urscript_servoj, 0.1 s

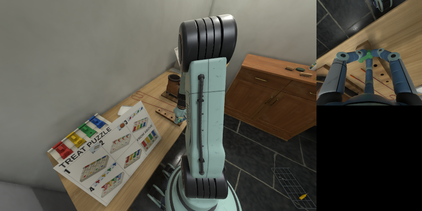R joints 54 17 131 18 27 -100, 188 -295 47, 1 -1 -100, 87 50 0, 12, tips 0 -15 145, 12 6 145, -11 6 145. Torso joints 217. Base. Camera 25 147 667, 43 -55 -72, -79 -62 0
servoj([0.9425, 0.2929, 2.2830, 0.3163, 0.4716, -1.7410])
rq_move(234)
set_thumb([0.000, -0.015, 0.145])
set_index([0.012, 0.006, 0.145])
set_middle([-0.011, 0.006, 0.145])
set_torso([0.217])
set_base([0.000, 0.000, 0.0000])

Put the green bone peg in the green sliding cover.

servoj([0.9464, 0.2664, 2.2810, 0.3008, 0.4988, -1.7270])
rq_move(255)
set_thumb([0.000, -0.007, 0.141])
set_index([0.001, 0.001, 0.139])
set_middle([-0.001, 0.001, 0.139])
